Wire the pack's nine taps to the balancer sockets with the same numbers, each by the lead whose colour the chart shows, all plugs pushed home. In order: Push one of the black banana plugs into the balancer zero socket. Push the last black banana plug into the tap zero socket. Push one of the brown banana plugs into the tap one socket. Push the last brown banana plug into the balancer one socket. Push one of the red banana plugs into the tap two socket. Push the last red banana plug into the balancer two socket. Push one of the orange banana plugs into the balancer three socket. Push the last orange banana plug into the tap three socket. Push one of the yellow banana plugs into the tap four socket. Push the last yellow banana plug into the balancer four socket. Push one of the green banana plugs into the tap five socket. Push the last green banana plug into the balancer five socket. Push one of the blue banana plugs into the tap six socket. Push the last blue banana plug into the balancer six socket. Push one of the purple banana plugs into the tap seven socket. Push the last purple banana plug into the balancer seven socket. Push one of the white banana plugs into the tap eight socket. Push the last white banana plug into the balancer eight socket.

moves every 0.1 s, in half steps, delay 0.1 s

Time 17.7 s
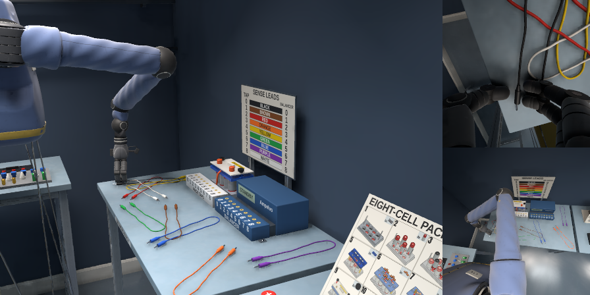C515 R381673763498599490513490401022t500477658i515521660m485522660e441533700

R497496499i500495500m500495500
Rt500505500
Rt500504500i500495500m500495500
Rt500503500i500495500m500495500
Rt500503500i500495500m500495500
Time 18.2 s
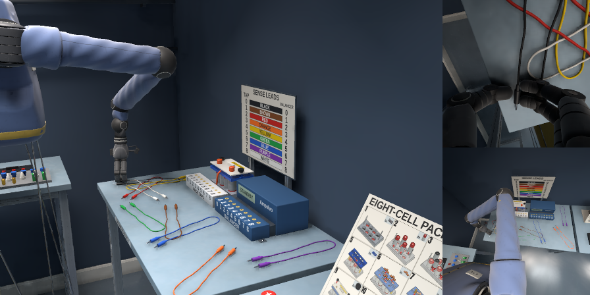C515 R381673763498599489513490401009t500483659i515514660m485515660e441533700

R498498501t500504500i500495500m500495500
Rt500504500i500495500m500495500
Rt500499500i500499500m500501500
Rt500502497i500498498m500498498
Rt500504497i500497498m500496498
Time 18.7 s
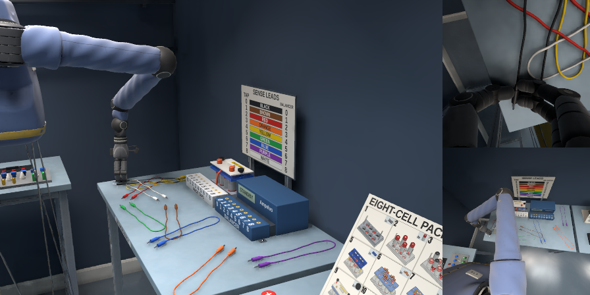C515 R381673763498599489513490401004t500485659i515511660m485512660e441533700

Rt500504498m500496499
Ri500497499
R498486501t500505498m500496498
R496462501i500496499m500495498
R494438502t500506497i500496498
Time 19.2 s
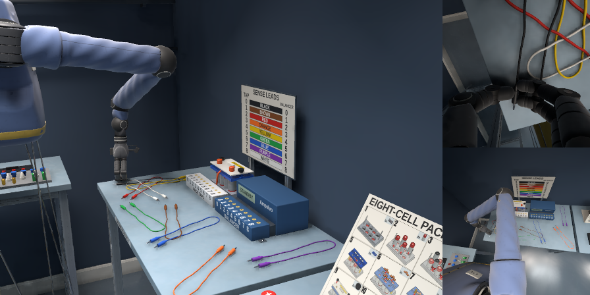C515 R381671763498599489513490401003t500485659i515510660m485512660e441532700

R492420503
R493410505i500495497m500494497
R491402505
R492396507t500507496i500494497m500493496
R494392508e506424498
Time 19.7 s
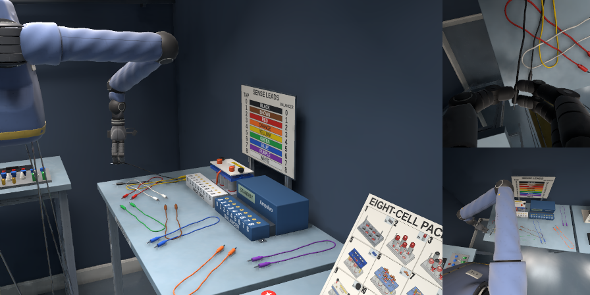C515 R380649764498599490513490401003t500485659i515510660m485512661e444519699

R497390510t500508495i500494496
R499388509
R501388508t500509495i500493496m500492496
R503388509
R505388509t500510494m500491495
